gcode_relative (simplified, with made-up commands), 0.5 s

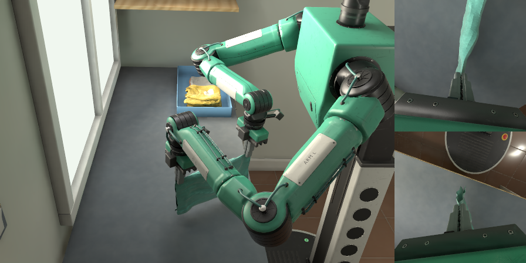R 305 14 965, 3 -8 -100, -49 87 -9, 2. L 537 151 962, 3 -7 -100, -50 86 -8, 2. Base. Camera 542 1113 1782, -5 -83 -55, -100 3 3

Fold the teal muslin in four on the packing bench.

T1 G91 G1 X13.2 Y-24.4 Z-18.0 A0.9 B0.0 C0.1 S0.5
T2 G91 G1 X14.2 Y-23.0 Z-17.1 A1.0 B-0.1 C-0.5 S0.0
